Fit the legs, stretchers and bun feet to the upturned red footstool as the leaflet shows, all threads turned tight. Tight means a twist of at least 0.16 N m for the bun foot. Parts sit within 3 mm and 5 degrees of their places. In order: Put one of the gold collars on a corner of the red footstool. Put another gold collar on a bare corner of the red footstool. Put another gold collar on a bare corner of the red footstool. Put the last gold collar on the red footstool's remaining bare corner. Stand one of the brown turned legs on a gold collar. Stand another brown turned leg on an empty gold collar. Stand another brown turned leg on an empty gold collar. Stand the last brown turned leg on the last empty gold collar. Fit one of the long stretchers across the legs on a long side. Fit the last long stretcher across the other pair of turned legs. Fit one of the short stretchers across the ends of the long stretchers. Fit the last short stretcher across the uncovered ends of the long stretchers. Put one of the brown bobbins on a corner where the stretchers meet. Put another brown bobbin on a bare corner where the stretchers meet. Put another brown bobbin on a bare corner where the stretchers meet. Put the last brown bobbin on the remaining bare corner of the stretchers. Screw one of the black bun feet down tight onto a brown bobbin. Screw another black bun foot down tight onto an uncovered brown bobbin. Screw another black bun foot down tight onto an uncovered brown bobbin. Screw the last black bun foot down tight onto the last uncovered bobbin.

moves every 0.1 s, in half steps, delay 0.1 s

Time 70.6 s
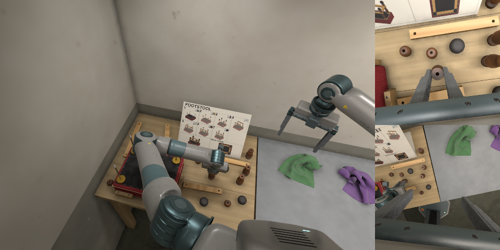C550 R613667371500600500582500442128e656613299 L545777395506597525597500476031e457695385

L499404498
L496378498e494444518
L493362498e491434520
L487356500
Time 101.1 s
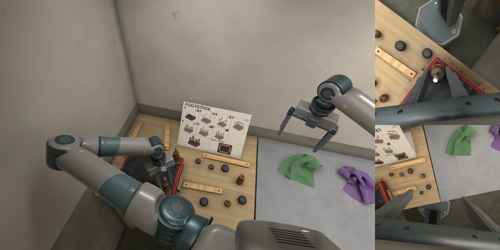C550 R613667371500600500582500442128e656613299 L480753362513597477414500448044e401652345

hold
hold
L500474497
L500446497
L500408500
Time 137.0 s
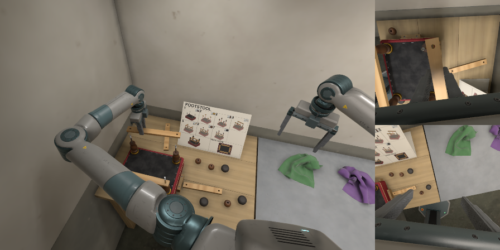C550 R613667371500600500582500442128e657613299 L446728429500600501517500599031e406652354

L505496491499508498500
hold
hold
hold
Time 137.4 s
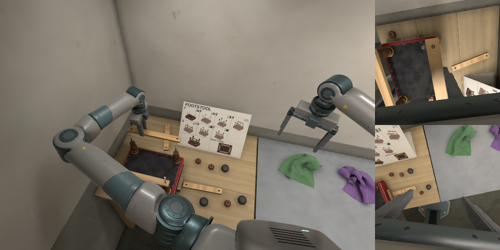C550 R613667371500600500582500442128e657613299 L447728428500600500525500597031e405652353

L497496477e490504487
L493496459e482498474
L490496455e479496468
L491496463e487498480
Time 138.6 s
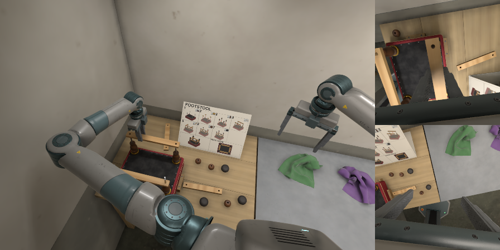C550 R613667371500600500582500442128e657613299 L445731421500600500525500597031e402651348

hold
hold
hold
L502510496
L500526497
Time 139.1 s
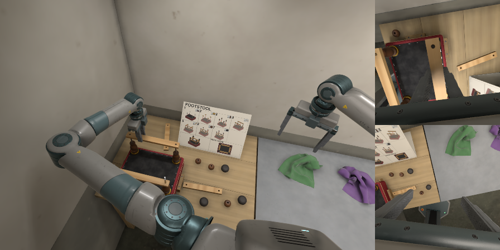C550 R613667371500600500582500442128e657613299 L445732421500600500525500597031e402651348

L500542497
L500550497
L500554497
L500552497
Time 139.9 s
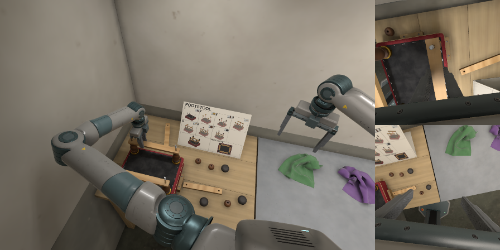C550 R613667371500600500582500442128e657613299 L445746421500600500525500597036e404653350

hold
hold
hold
L502472496
L502446499501502502500
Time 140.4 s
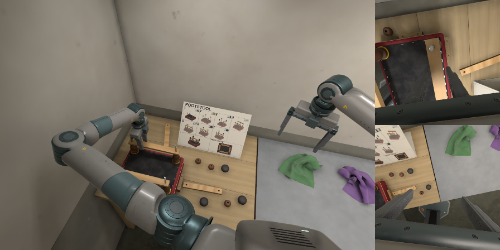C550 R613667371500600500582500442128e657613299 L445747421501600500525500597045e404653350

L509412508501510502500
L515400519500518500500
L525426534500530500500
L532470546498540501500
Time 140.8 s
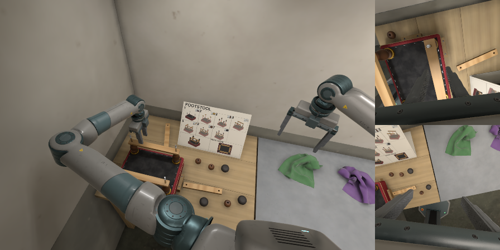C550 R613667371500600500582500442128e657613299 L446734423500600501531499595045e403652349

L535518554498546501500
L536550558500548500503
L536568555500548500500
L536576555503548500500
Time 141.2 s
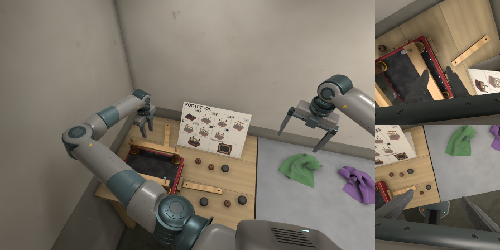C550 R613667372500600500582500442128e656613299 L452737433500600499555500583048e409655358

L537580553503548500500
L535582554503548500500
L536582555501548502500e569536565
L538582557503548500500e573540562
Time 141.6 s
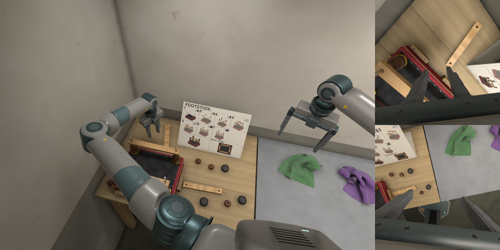C550 R613667371500600500582500442128e657613299 L458751442500600499577500564048e418661368

L538580557503550500500
L536580555503550500500
L536582555503548500500
L536582555503548500500
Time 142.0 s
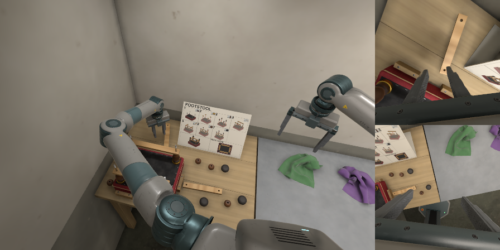C550 R613667371500600500582500442128e657613299 L465766453500600499592500539048e430668378

L536582555503548500500
L535578554503546500500
L529568546503540500500
L523552535503532500500
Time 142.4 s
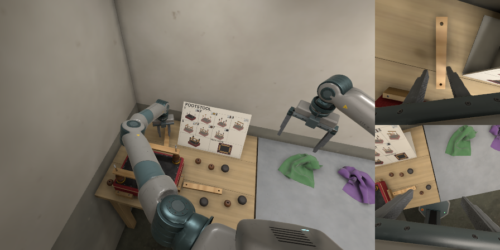C550 R613667371500600500582500442128e657613298 L471780462501600499599500512048e447678386

L513530520501520502500
hold
L503500500
hold
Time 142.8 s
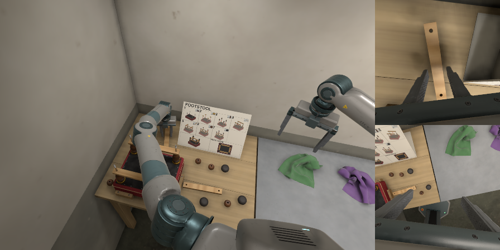C550 R613667371500600500582500442128e657613298 L473786466500600499600500500048e458684389

hold
hold
L500508497
L500520497
L500530497
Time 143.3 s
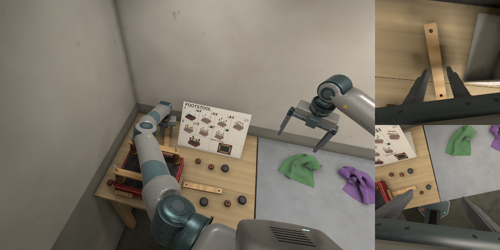C550 R613667371500600500582500442128e657613298 L473786467500600500600500500048e459685389

L500530497
L500520497
hold
hold
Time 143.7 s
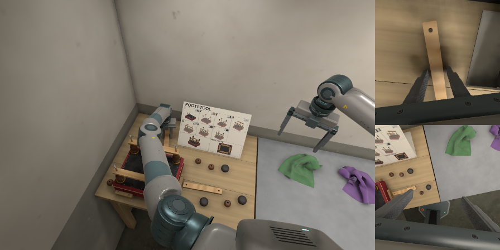C550 R613667371500600500582500442128e657613298 L473792467500600499600500500048e463689389

L498496494501502502460
L499496493500502500460
L501496494500500500469
hold
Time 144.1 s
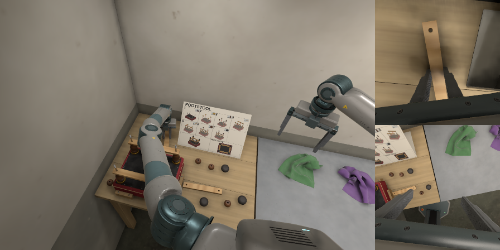C550 R613667371500600500582500442128e657613298 L473792467500600500600500500031e463689389

hold
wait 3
L499496493
hold
hold
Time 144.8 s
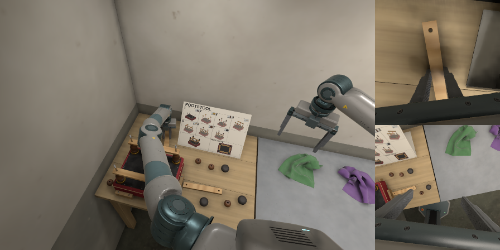C550 R613667371500600500582500442128e657613299 L473792467500600500600500500031e463689389

L499496493
hold
hold
hold
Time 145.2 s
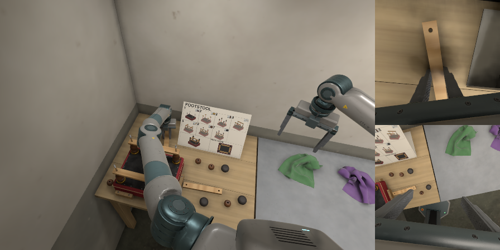C550 R613667371500600500582500442128e657613299 L473792467500600500600500500031e463689389

L501472494
L501442494
L501404492
L502376486502502499500
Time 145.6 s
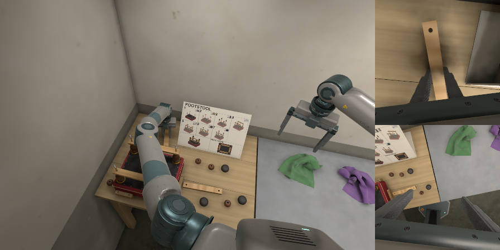C550 R613667372500600500582500442128e657613299 L473787467500600500600500500031e460686389

L501360479
L502356470
L504358461499502498500
L503362449497504500500
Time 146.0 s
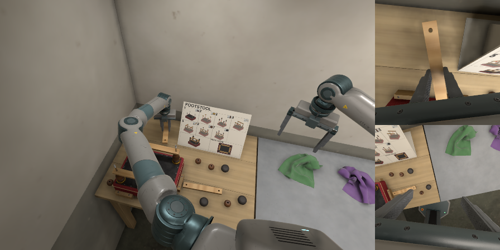C550 R613667371500600500582500442128e657613298 L473765463500600501600500499031e446673386

L506370434497506500500
L505380417497508500500
L506396398499508498500
L508414384499510498500
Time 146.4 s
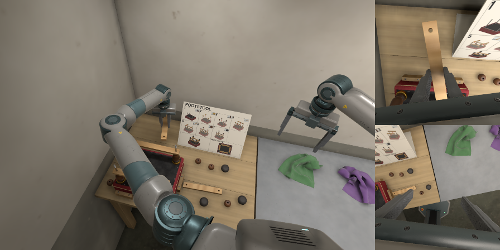C550 R613667371500600500582500442128e657613298 L474743452500600501600500495031e432663380

L509436370497510500500
L510454362497512500500
L510468359497512500500
L511476356497512500500
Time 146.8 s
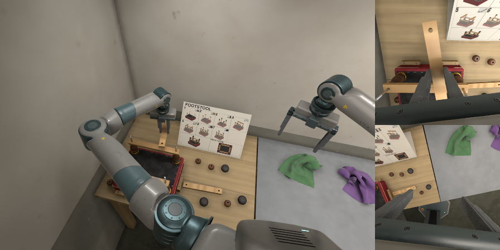C550 R613667371500600500582500442128e657613299 L475733431500600501599501489031e419658369

L511482353497512500500
L510484352497512500500
L510484352496514498500
L511484356496512498500e462490446
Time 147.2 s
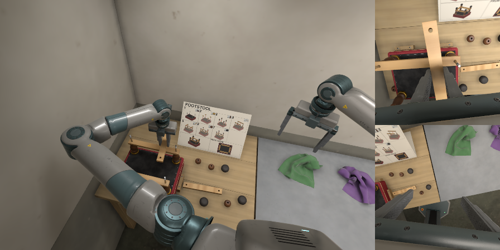C550 R613667371500600500582500442128e657613299 L476730407499600502598501482031e409654358

L508486376497510500500e471494457
L507490403497508500500e481496469
L505494439497506500500e489498483
hold
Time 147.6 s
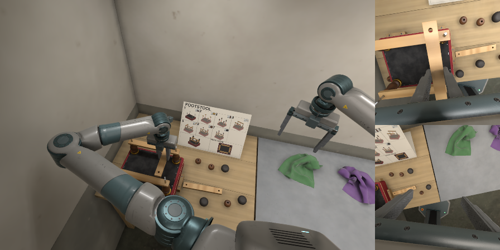C550 R613667371500600500582500442128e656613299 L478728387500600501597501477031e403652349

L501498489
hold
hold
hold
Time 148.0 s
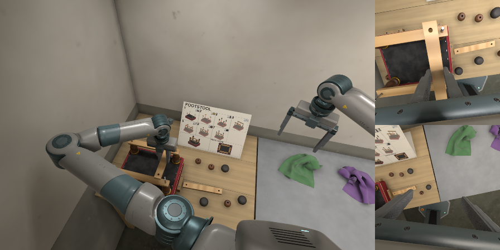C550 R613667372500600500582500442128e656613299 L478728385500600500597500476031e402652347

hold
hold
L502498499
hold
L502498499
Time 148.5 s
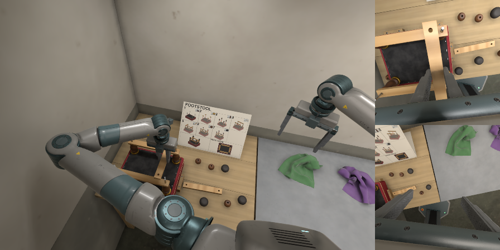C550 R613667371500600500582500442128e656613299 L478728385500600500597500476031e402652347

hold
hold
L521498494
L538498490
L543498489
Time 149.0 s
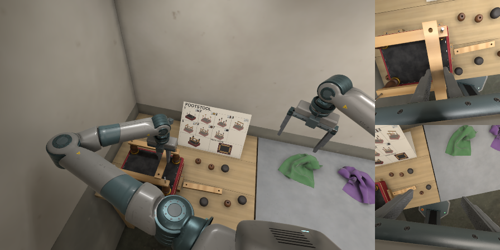C550 R613667371500600500582500442128e656613299 L479728385500600500597500476031e402652348

L535498493
L521500494
L509504495
L503508495
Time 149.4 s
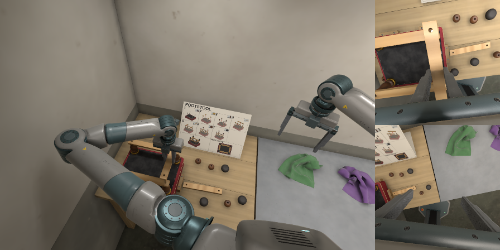C550 R614667371500600500582500442128e656613299 L485728384500600500597500476031e406654353

L501510494
L500510497
L500512497
hold
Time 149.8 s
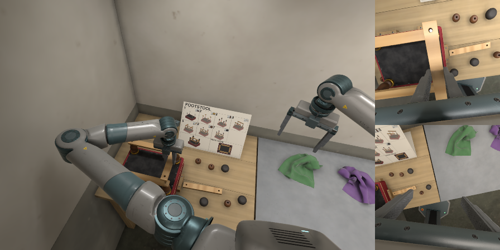C550 R613667371500600500582500442128e656613299 L485730384500600500597500476031e406654354

hold
hold
hold
L500514497
L500532497
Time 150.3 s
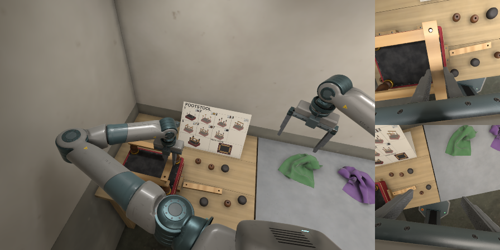C550 R613667371500600500582500442128e656613299 L485732384500600500597500476031e406654354

L500548497
L500554497
L500548497
L502540496502500499514
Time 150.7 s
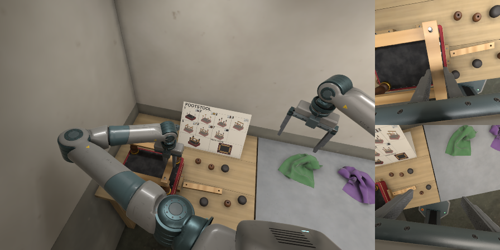C550 R613667371500600500582500442128e656613299 L485739384500600500597500476031e407655355

L500522497
hold
L500500497
hold
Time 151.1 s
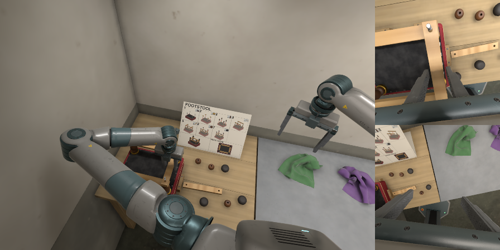C550 R613667371500600500582500442128e656613299 L485744384500600500597500476045e407655356

hold
L500474497
L500446497
L503408498500502500500
L509386495500506500500
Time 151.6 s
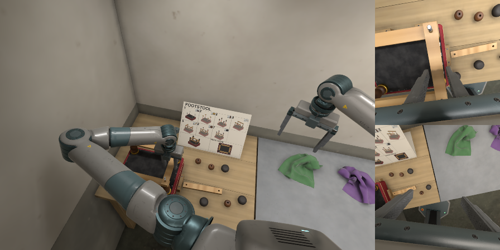C550 R613667371500600500582500442128e656613299 L485741384500600500597500476045e407655355

L520384497498516501500
L532406498498528501503
L544462498498538501500
L552518497500544500500
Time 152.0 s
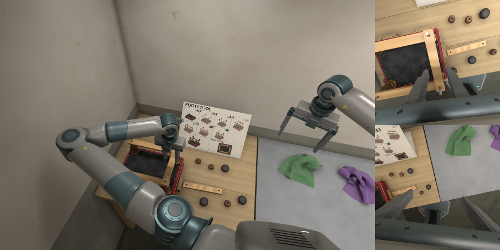C550 R613667371500600500582500442128e656613299 L488723384500600500595500468048e407653356

L555560492500548500500
L555576489500548500500
L557580488500548500500e550524557
L558580487500548500500
